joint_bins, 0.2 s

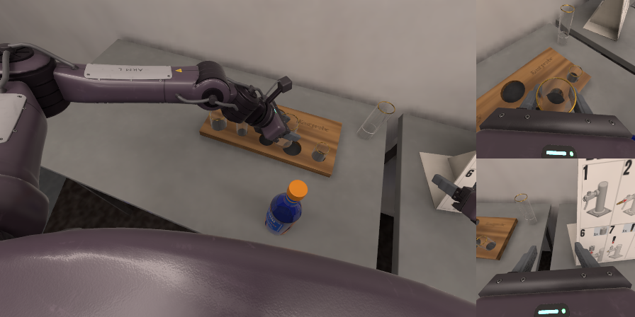R joints 83 126 -109 134 -15 -13 -97, 399 -444 157, 79 -2 -62, -3 -100 0, 76. L joints 81 35 -99 104 -30 -11 -94, 520 -67 122, 33 -65 -69, -89 -46 0, 58. Torso joints 781. Base. Head 10 60. Camera 120 10 614, 49 9 -87, 17 -98 0

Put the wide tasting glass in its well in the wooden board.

128 128 128 129 128 128 128 176 123 110 128 109 131 134 122 121 128 128 128 128 128 128
